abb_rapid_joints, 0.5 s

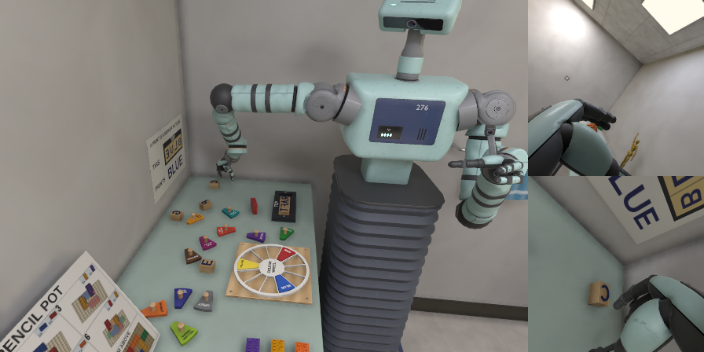R joints -1 93 -124 100 -1 -37 -129, -252 -600 83, -24 14 -96, -51 -86 0, 37, tips 12 5 104, 13 73 106, 5 37 62. L joints 22 0 -13 129 35 -55 88, 455 8 480, 31 -95 4, -92 -31 -24, 81, tips 13 10 103, 18 -89 104, 3 -89 105. Torso joints 333. Base. Camera 1023 -324 710, -90 -8 -43, -10 99 3
T_ROB_R: MoveAbsJ [-1.2,92.8,-124.3,99.7,-0.8,-37.0,-128.9], vmax, fine, tool0;
T_ROB_R: g_MoveTo 37.3;
T_ROB_R: Set_thumb [12.5,5.3,104.3];
T_ROB_R: Set_index [13.1,73.4,105.8];
T_ROB_R: Set_middle [5.1,36.9,62.0];
T_ROB_L: MoveAbsJ [21.7,-0.1,-13.4,129.3,35.4,-54.7,87.8], vmax, fine, tool0;
T_ROB_L: g_MoveTo 80.6;
T_ROB_L: Set_thumb [12.7,10.3,103.3];
T_ROB_L: Set_index [17.8,-89.0,104.3];
T_ROB_L: Set_middle [3.4,-89.5,105.3];
Set_torso [333.2];
Set_base [0.0,0.0,0.0];

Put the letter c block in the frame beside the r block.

T_ROB_R: MoveAbsJ [-3.9,89.9,-123.8,93.6,-3.0,-44.6,-141.0], vmax, fine, tool0;
T_ROB_R: g_MoveTo 37.7;
T_ROB_R: Set_thumb [12.4,5.4,104.3];
T_ROB_R: Set_index [13.1,73.6,105.8];
T_ROB_R: Set_middle [5.1,37.1,62.6];
T_ROB_L: MoveAbsJ [21.7,-0.2,-13.3,129.4,35.4,-54.8,87.8], vmax, fine, tool0;
Set_base [-0.1,-0.1,0.0];
